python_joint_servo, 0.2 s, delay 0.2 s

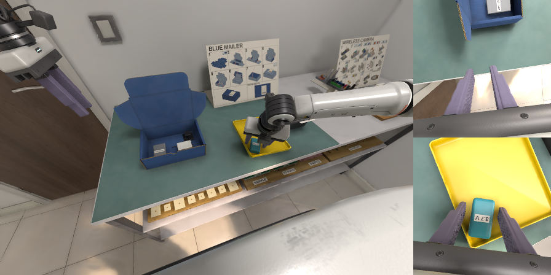R joints 102 65 -118 127 -119 77 101, 431 -327 876, 31 -21 -93, -56 -83 0, 60. L joints 109 30 -97 57 -70 97 -62, 582 230 1069, -1 -14 -99, -100 0 1, 30. Torso joints 356. Base. Head -17 49. Camera 145 -23 1323, 63 -20 -75, -30 -95 0
right.servo_j([1.780, 1.137, -2.052, 2.211, -2.070, 1.340, 1.762])
right.gripper.move(0.060)
left.servo_j([1.894, 0.532, -1.699, 0.996, -1.224, 1.700, -1.084])
left.gripper.move(0.030)
torso.move(0.356)
base.move(0.000, 0.000, 0.000)
head.move(-0.302, 0.849)

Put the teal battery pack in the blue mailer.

right.servo_j([1.781, 1.137, -2.050, 2.212, -2.068, 1.343, 1.761])
right.gripper.move(0.034)
head.move(-0.300, 0.849)
